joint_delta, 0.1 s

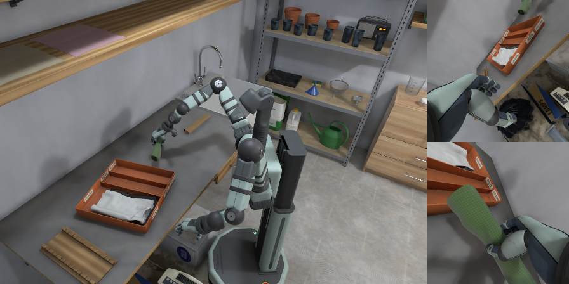R joints 152 39 16 109 29 -4 -33, 539 -301 965, 0 1 -100, 100 4 0, 20, tips 14 26 104, 17 60 105, 3 57 105, -11 56 102. L joints 168 3 -59 133 -57 -20 -57, 366 327 1018, 9 -5 -99, -88 47 -10, 60, tips 12 -3 104, 18 -75 105, 3 -76 105, -11 -76 102. Torso joints 664. Base. Camera 351 1025 2039, -7 -78 -62, -100 7 3

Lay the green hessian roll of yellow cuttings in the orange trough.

R485497510480469473453485t500504499i500498500m500500500r500499500 L500500500500500500500501t500500500i500500500m500500500r500500500 B500500500
